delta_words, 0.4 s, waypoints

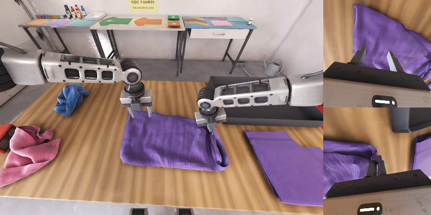R 234 483 301, 37 93 -1, 93 -37 -3, 5. L -88 412 331, 4 100 1, 100 -4 3, 62. Base. Head 0 48. Camera 518, 0 74 67, 100 0 0

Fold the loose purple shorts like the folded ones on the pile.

R right 0 close 1 L right 60 up 6 near 44 cw 1 tipright 1 open 8 B500500500
